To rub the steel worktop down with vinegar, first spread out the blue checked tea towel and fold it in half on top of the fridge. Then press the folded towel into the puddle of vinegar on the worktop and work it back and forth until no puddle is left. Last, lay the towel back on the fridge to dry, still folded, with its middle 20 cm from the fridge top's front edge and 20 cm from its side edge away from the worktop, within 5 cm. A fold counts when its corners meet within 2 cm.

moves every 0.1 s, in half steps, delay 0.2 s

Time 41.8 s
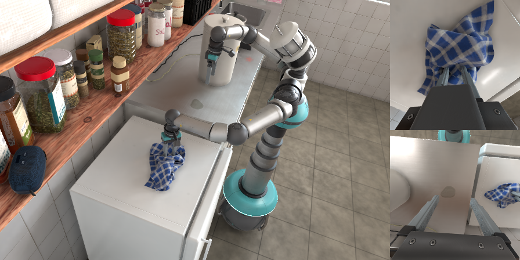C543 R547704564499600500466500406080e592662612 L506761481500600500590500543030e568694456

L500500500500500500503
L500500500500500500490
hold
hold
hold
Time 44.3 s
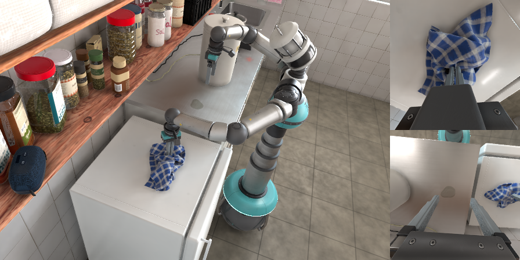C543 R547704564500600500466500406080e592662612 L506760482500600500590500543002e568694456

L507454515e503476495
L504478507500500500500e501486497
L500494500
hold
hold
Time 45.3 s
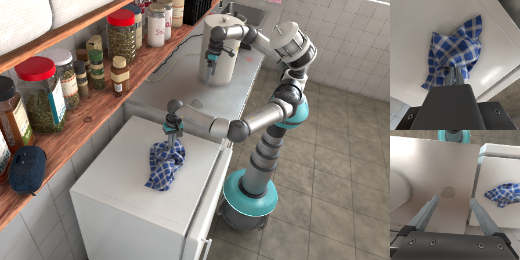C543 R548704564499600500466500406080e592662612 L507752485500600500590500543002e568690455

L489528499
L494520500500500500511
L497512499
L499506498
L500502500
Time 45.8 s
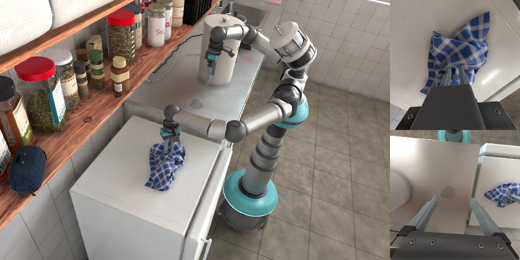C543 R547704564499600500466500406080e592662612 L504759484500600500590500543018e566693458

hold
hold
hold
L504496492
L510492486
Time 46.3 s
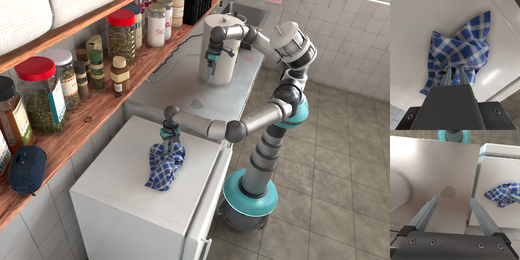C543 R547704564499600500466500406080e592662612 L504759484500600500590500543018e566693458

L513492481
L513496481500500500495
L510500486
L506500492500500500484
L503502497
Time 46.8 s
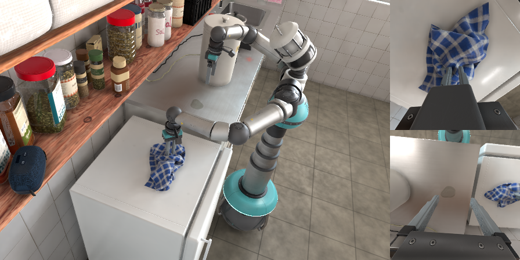C543 R547704564500600500466500406080e592662612 L507758480500600500590500543013e569692454

hold
L498502501
hold
L497500505
L500496506
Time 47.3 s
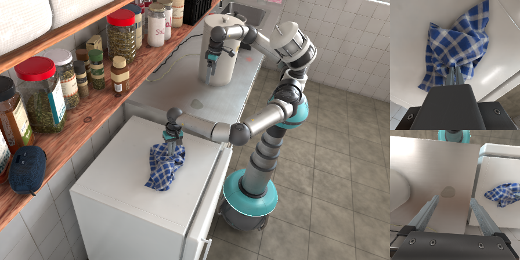C543 R548704564499600500466500406080e592662612 L507758480500600500590500543002e570692454

L503486510
L506474513
L511460520
L514454525
L510470518
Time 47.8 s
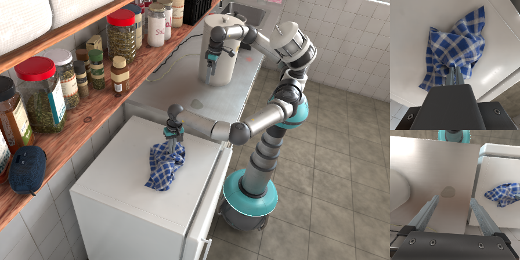C543 R547704564500600500466500406080e592662612 L508754482500600500590500543002e569692454

hold
L500498500
hold
L500500500
R502502499498504501500 L503502503500496500500
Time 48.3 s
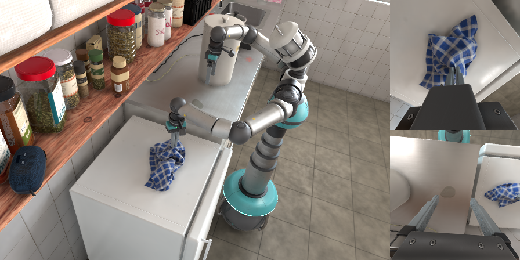C543 R547704564500600500466500406080e592662612 L510749485500600500590500543002e570690453

R503506497496510499495e504496507 L507504508500490500500
R504510494493516498500 L513504515501482502500
R508514491491524499496 L519504519501474502500
R509518489489530497500 L522504524503468501500
R509520489487532498497 L523506526503464501500
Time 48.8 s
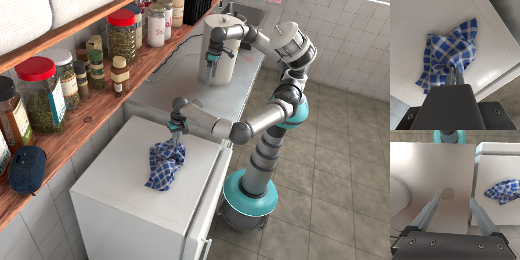C543 R548706563500600496457497410073e593662614 L512749488499600500586501551002e570690453

R509520489487532498500 L525506526503464501500
R512518490489532497500 L526506528503464501500
R511520488489532497500 L526506528503464501500e504494494
R509520489487534498495 L526506528503464501500
R509520489487534498500 L524506528503464501500
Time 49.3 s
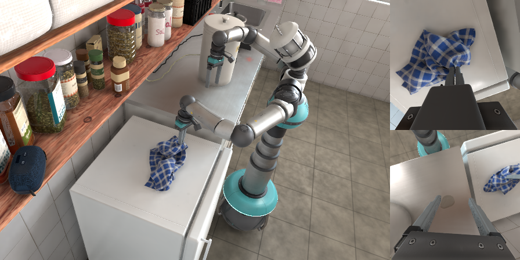C543 R551711560499599485432488427070e594666619 L519751495497600501564501576002e572691451

R509520489487532498497 L523508526503464501500
R511520488487532498500 L523512526503464501500
R511520488487534498497 L524518524503464501500
R511520488487534498500 L522522524501464504500
R511520488486532496497 L522526522501462504500
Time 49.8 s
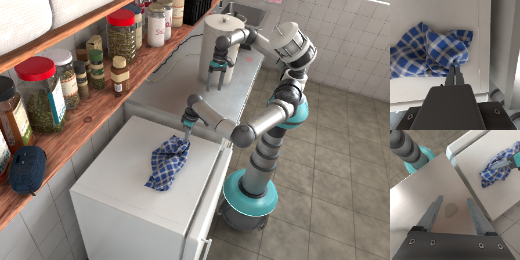C543 R554717557494596474413482454059e597670626 L525754502495600502536500593002e573691450

R511520488486532496500 L521528520501464502500
R509522489487534498497 L521528520501464502500
R509520489487534498500 L522526522501464504500
R511520488487534498497e514504519 L522526522501464504500
R511520488487532498500 L521528520501464502500
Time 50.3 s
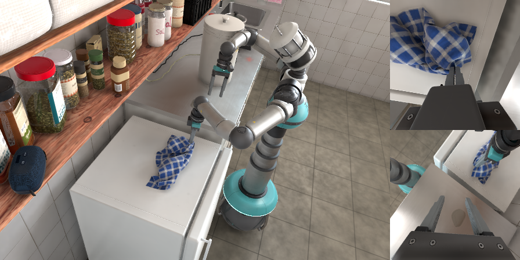C543 R556722554486593465403480486053e600674631 L531761507491600500502501600002e572693451

R511520488486532496500 L521526520501466502510
R511522488486534496500 L523526518500468500506
R509522489489534497496 L522522516500472500514
R511522488487534498500 L519518513500478500500
R511522488487534498500 L514514510500484500522
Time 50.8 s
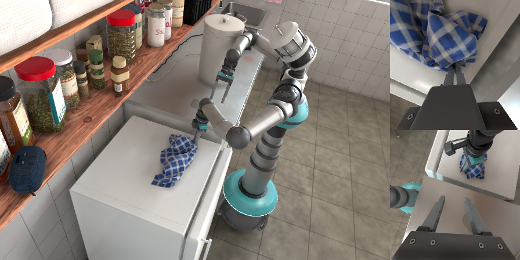C543 R559728551477588459403483519046e603676635 L537768513490599497471500596006e571697453

R511522488486532496500 L508508506
R510522486486532496500 L505500503500496500511
R511522488486534496500 L502490499500496500500
R511520488487534498500 L497482499501494502506
R511522488487532498500 L494470496499488503500
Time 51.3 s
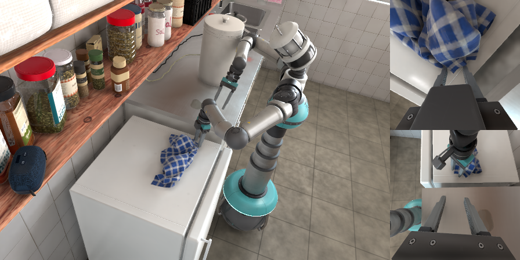C543 R562734547466583457413490549046e604681637 L540770515490599495461500592038e570699455

R510520486487530498500e493524492 L492462494499486503500
R509516489489528497500 L490460495499486503500e497482499
R508514491491522497500 L492468494499488503500e496482501
R503508497496512499500 L495482497499492503500
R502504499498504501500
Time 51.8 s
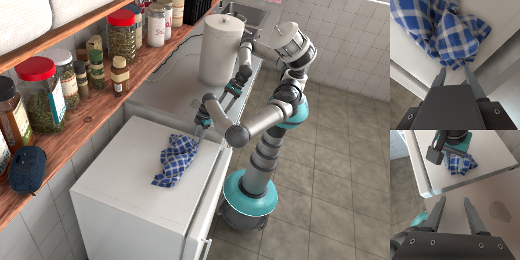C543 R565739544456579458430499572046e603687636 L538761513488599494451500587044e569696454

L500498500
hold
R498500501500500500497 L499498498
R497500499 L496492493
R496500495 L492480482
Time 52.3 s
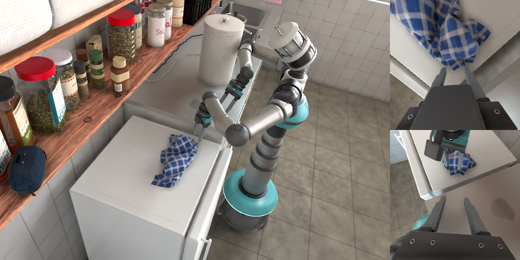C543 R565740544454579458433500574046e603690635 L538759513488599493449500586044e569695454

R495502491 L487464464499500503500
R492504488500500500496 L479450448497500505500
R489506485502498499500 L474442437496500506500
R485508480503496497500 L467442431496500506500
R479514475503494497500 L461456424496500506500
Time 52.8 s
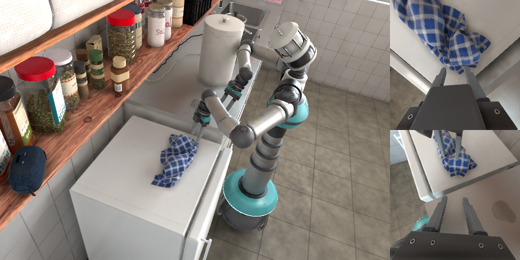C543 R563740541454579458433500574039e601690634 L534750504485599492449500586044e573692450

R476518472505490496500 L454472420496498506500
R475522468508486493500 L447486418494498508500
R470526465510482493496 L440494416494498508500
R469528464510482493500 L440500416494498508500
R470528465510482491500 L440500416494498508500
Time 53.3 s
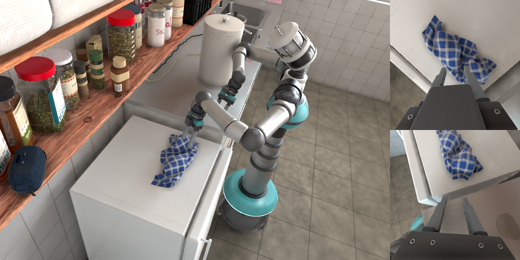C543 R557745534462583459426499567037e595690626 L522742483480597488449500586044e581688443

R472528465510482491500 L442502416494498508500
R471528463510484493500 L440506418494498508500
R471530463509488495500e479504442 L443520426496498508500
R474534464507490496500e484510444 L446536435496498508500
R476536466503494497500e489518451 L452554448
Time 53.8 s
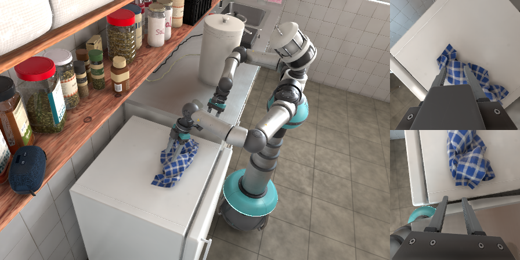C543 R549753524475589462416500555035e588691611 L505743461473595483447500585044e582688442

R477536467 L456566460
R481534473 L463566470
R484524478 L472552478
R494514487 L486530488e487506512
Le495498504
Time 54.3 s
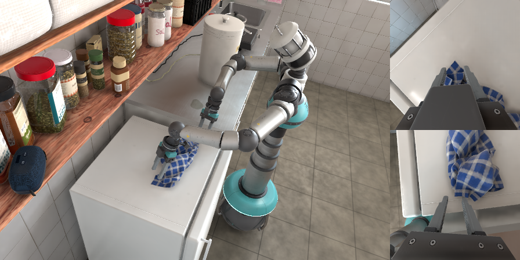C543 R543762516479591464414500551035e585696598 L493758449471594482447500584044e577692446

hold
R501500502500498500500 L501500502
hold
R500500500500500500500
hold
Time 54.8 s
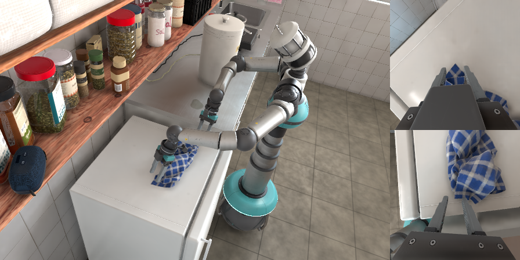C543 R542763515479591463414500551035e584697596 L492760448471594482446500584044e575693448

hold
R499502496502496499497 L500508500
R498506492506490498500 L498516501
R494514489507486496500 L498528501
R494522487509484495500 L497538499
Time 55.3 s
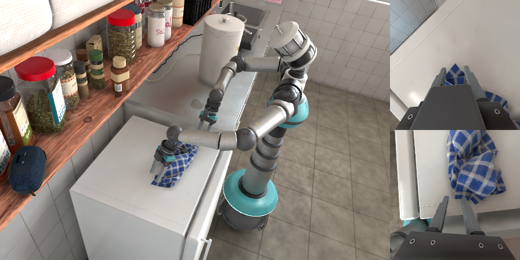C543 R542764514480591464413500549032e584697596 L492761448471594482446500584044e575693448

R496528493505488496500 L498540501
R499530496502494499500 L498534501
R498524501 L500524500
R500514500 L500514500
R501514502 L500512500
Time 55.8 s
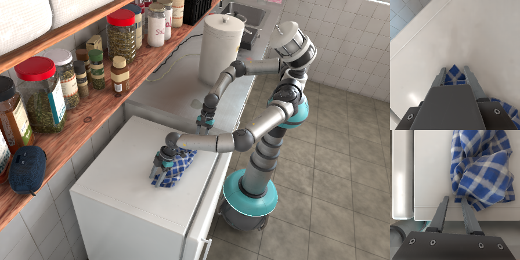C543 R541770512485593466408500540032e584700589 L491770448471594482446500584044e573697450

R501514502501500497500
hold
hold
R499512503501500497490 L500510500501500497487
R497512503501500497481 L502510499501500497474
